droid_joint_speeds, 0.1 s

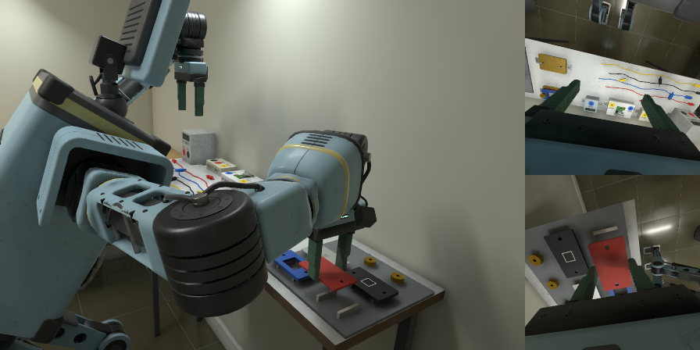R joints 16 98 30 114 101 -97 -62, 407 -463 67, 0 0 -100, -100 0 0, 55. L joints 159 22 -74 100 -50 109 -90, 360 63 283, 0 0 -100, 0 100 0, 110. Torso joints 298. Base. Camera -10 -863 402, 53 80 -29, 84 -54 5

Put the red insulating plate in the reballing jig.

[-0.45, 0.65, 0.24, 0.40, 0.36, 0.61, 0.72, 0.53, -0.01, 0.00, 0.00, 0.01, 0.00, -0.01, 0.00, 0.00, 0.005, 0.000, 0.000, 0.00]
